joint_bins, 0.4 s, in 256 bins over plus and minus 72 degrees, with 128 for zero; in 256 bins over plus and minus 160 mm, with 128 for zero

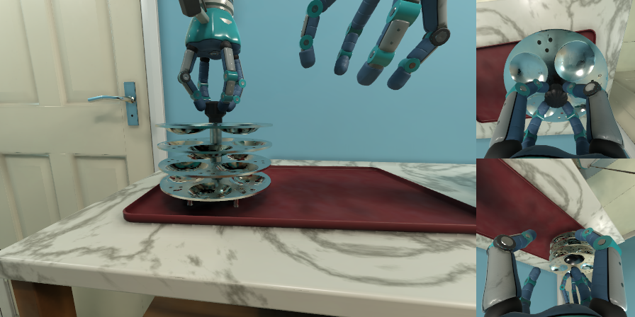R joints 139 43 -107 102 -50 50 150, 431 8 193, 20 31 -93, -24 93 26, 80, tips 0 -46 123, 47 0 123, 0 47 123, -46 0 123. L joints 106 59 -76 98 -70 95 -154, 470 195 161, 0 0 -100, -82 58 0, 33, tips 0 24 122, 23 0 122, 0 -23 123, -23 0 123. Torso joints 317. Base. Head 22 11. Camera 165 35 141, 91 36 -20, 37 -93 0

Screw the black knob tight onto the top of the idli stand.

128 128 128 128 128 128 128 162 128 128 128 128 128 128 128 128 128 128 128 128 134 129 119 128 132 124 201 84 128 129 128 130 128 128 128 126 128 124 128 128 128 128 128 128 128 128
